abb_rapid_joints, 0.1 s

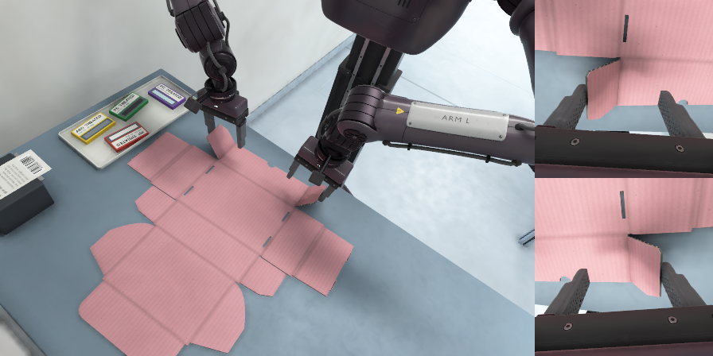R joints 59 64 -91 120 -62 -21 -40, 329 -200 66, 0 16 -99, -2 -99 -16, 80. L joints 72 30 -105 111 -63 -21 -15, 336 36 65, 0 -16 -99, -2 -99 16, 80. Torso joints 812. Base. Camera 852 140 732, -57 -23 -79, -52 84 13
T_ROB_R: MoveAbsJ [59.0,64.0,-91.3,120.4,-62.4,-20.7,-40.2], vmax, fine, tool0;
T_ROB_R: g_MoveTo 80.4;
T_ROB_L: MoveAbsJ [72.0,30.1,-104.8,111.5,-63.2,-21.4,-14.7], vmax, fine, tool0;
T_ROB_L: g_MoveTo 80.3;
Set_torso [811.9];
Set_base [0.0,0.0,0.0];

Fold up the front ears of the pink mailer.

T_ROB_R: MoveAbsJ [58.4,64.3,-89.8,121.4,-59.6,-17.1,-40.7], vmax, fine, tool0;
T_ROB_R: g_MoveTo 80.0;
T_ROB_L: MoveAbsJ [71.1,30.8,-103.0,112.4,-59.5,-20.4,-16.4], vmax, fine, tool0;
T_ROB_L: g_MoveTo 80.0;
